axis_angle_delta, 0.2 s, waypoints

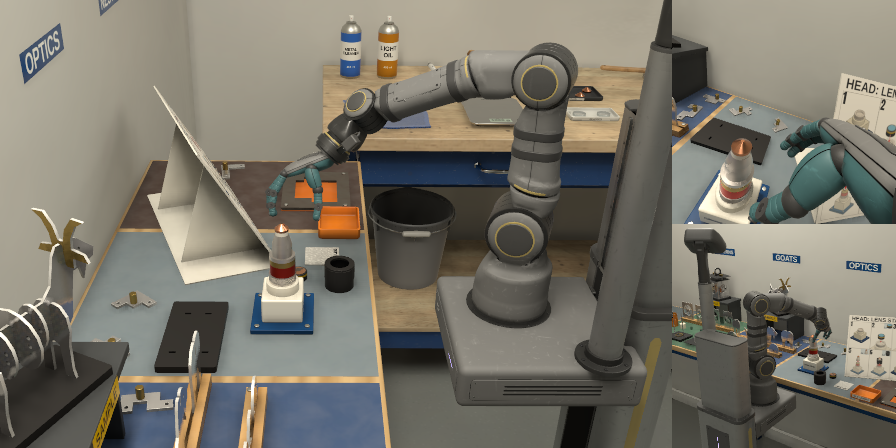R 443 -52 1035, 10 45 -89, 98 -20 0, 65, tips 12 1 104, 18 78 105, 4 79 105. Base. Camera 398 1151 1648, -2 -88 -47, -100 1 1

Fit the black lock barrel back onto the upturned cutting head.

position: -5.3 -4.0 0.5; rotation: -0.51 0.02 0.86 20.9; gripper: 6.6; thumb: 0.0 0.0 0.0; index: 0.0 0.0 0.0; middle: 0.0 0.0 0.0
base: 0.0 0.0 0.0
